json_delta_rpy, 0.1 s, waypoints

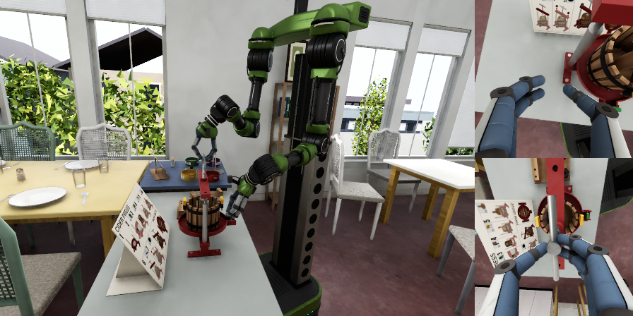R 508 10 1112, 8 -5 -100, -95 30 -9, 10, tips 0 -16 144, 12 12 146, -12 11 146. L 481 208 941, 48 -11 -87, -31 -95 -5, 27, tips 0 23 145, 12 -22 147, -12 -21 146. Base. Camera 900 920 1386, -51 -82 -27, -86 51 5

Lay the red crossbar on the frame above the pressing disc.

{"right": {"position": {"x": 0.6, "y": 0.0, "z": 3.6}, "grip": 0.00, "thumb": {"thumb_x": 0.0, "thumb_y": 25.1, "thumb_z": -13.0}, "index": {"index_x": 0.0, "index_y": -27.9, "index_z": -15.9}, "middle": {"middle_x": 0.0, "middle_y": -24.8, "middle_z": -13.2}}, "left": {"position": {"x": -0.4, "y": -0.7, "z": 0.1}, "rotation": {"roll": 0.0, "pitch": 0.1, "yaw": 0.6}, "grip": 0.23, "index": {"index_x": 0.0, "index_y": -0.6, "index_z": 0.0}, "middle": {"middle_x": 0.0, "middle_y": -0.1, "middle_z": -0.1}}, "base": {"forward": -0.2, "left": 0.4, "turn_left": 0.0}}
